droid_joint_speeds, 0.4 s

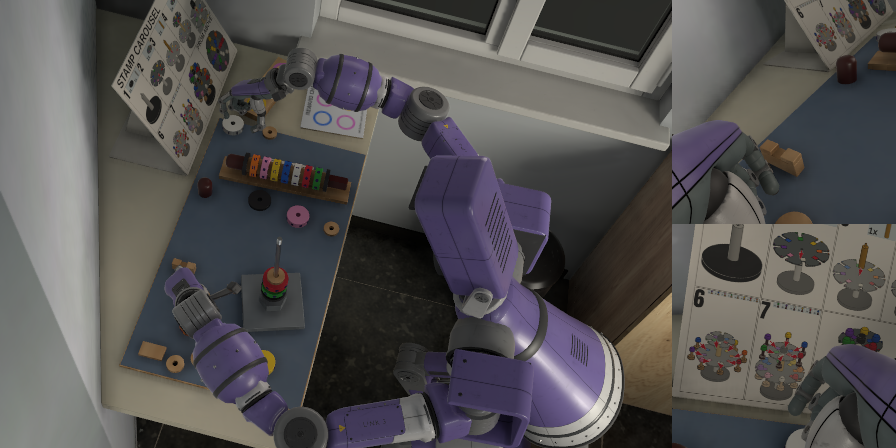R joints 124 57 -76 63 86 -58 28, 699 -396 80, 9 33 -94, 96 -28 -1, 39, tips 15 10 115, 15 84 116, 6 43 74, -10 40 66. L joints 117 29 -74 70 93 -58 8, 661 30 33, -19 -28 -94, -82 58 0, 27, tips 16 -18 107, 16 -75 108, 6 -44 74, -10 -40 66. Torso joints 244. Base. Camera 390 740 1539, 2 -54 -84, -97 -21 12

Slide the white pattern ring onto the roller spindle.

[-0.17, -0.23, 0.09, -0.63, 0.10, 0.18, -0.37, 0.60, 0.000, 0.000, 0.000, 0.000, 0.000, 0.000, 0.000, 0.000, 0.000, 0.000, 0.000, 0.000, 0.00, 0.00, 0.00, 0.00, 0.00, 0.00, 0.00, 0.72, 0.000, 0.000, 0.000, 0.000, 0.000, 0.000, 0.000, 0.000, 0.000, 0.000, 0.000, 0.000, 0.000, 0.000, 0.000, 0.000]
